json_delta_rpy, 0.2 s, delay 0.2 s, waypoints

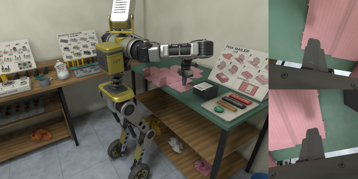R 392 -233 54, 0 0 -100, -12 -99 0, 0. L 453 273 54, 0 -1 -100, -12 -99 1, 0. Base. Camera -533 -935 642, 49 72 -48, 81 -59 -6

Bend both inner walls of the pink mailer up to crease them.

{"right": {"position": {"x": 30.5, "y": -44.8, "z": -35.4}, "rotation": {"roll": 0.0, "pitch": 0.0, "yaw": 0.5}}, "left": {"position": {"x": 40.5, "y": 35.3, "z": -34.6}, "rotation": {"roll": 0.2, "pitch": 0.0, "yaw": 0.8}}, "base": {"forward": -0.1, "left": 0.0, "turn_left": 0.0}}
